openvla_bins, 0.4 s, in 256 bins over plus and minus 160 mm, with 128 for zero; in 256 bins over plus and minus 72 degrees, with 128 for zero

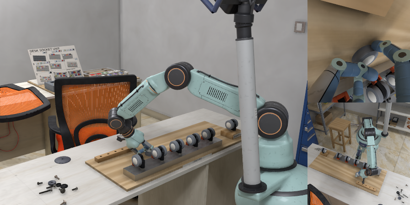R -32 239 1663, 51 68 53, 70 -69 20, 45, tips 0 24 114, 30 16 150, -30 16 150. Base. Camera 748, 2 -95 -30

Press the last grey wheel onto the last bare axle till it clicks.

128 115 122 126 127 130 50 128 128 128 128 128 128 128 128 128 128 128 128
